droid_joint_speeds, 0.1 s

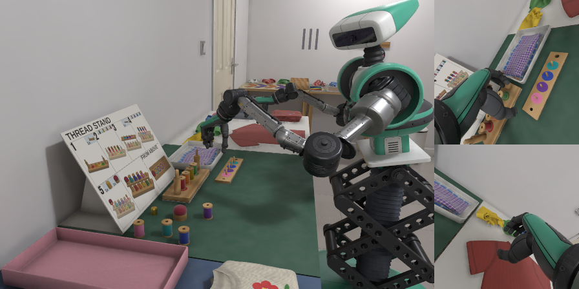R joints 7 48 4 134 20 -66 37, 522 -295 130, 40 -3 -92, 91 -8 40, 47, tips 14 16 124, 21 78 125, 4 78 125, -13 78 122, -28 80 110. L joints 60 44 -37 100 62 -76 2, 590 176 125, 0 0 -100, -82 57 0, 60, tips 15 -10 124, 24 -84 125, 6 -84 125, -10 -40 66, -21 -39 60. Torso joints 183. Base. Camera 331 1307 496, 21 -93 -30, -97 -22 1

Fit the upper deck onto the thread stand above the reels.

[0.14, 0.10, 0.17, 0.17, 0.20, -0.21, 0.02, 0.51, 0.000, 0.000, 0.000, 0.000, 0.000, 0.000, 0.000, 0.000, 0.000, 0.000, 0.000, 0.000, 0.000, 0.000, 0.000, 0.19, 0.06, 0.07, 0.15, 0.08, -0.17, 0.10, 0.37, 0.000, 0.000, 0.000, 0.000, 0.000, 0.000, 0.000, 0.000, 0.000, 0.000, 0.000, 0.000, 0.000, 0.000, 0.000, -0.068, 0.000, 0.000, 0.00]
